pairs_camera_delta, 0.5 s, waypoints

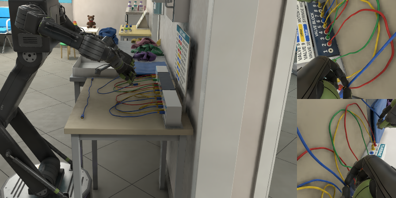R -79 -69 1734, 63 78 7, 4 -13 99, 0, tips 17 37 106, 19 55 108, 7 45 63, -10 43 57, -22 42 51. L -105 -172 1997, 48 51 72, -57 -45 69, 0, tips 18 -36 106, 19 -54 108, 7 -45 64, -10 -43 57, -22 -42 52. Base. Camera 597, 3 -94 -34

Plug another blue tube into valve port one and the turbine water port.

R: position x=+53 y=-51 z=+96 rotation rx=+0.1 ry=-4.6 rz=+2.5 thumb thumb_x=+0 thumb_y=+5 thumb_z=-2 index index_x=+1 index_y=-4 index_z=-2 middle middle_x=+0 middle_y=+0 middle_z=+1 ring ring_x=+0 ring_y=+0 ring_z=+0 little little_x=+0 little_y=+0 little_z=+0 | L: position x=+75 y=-12 z=+0 rotation rx=-1.3 ry=+18.0 rz=+12.9 thumb thumb_x=+0 thumb_y=-5 thumb_z=-2 index index_x=+1 index_y=+4 index_z=-2 middle middle_x=+0 middle_y=+0 middle_z=-1 ring ring_x=+0 ring_y=+0 ring_z=+0 little little_x=+0 little_y=+0 little_z=-1
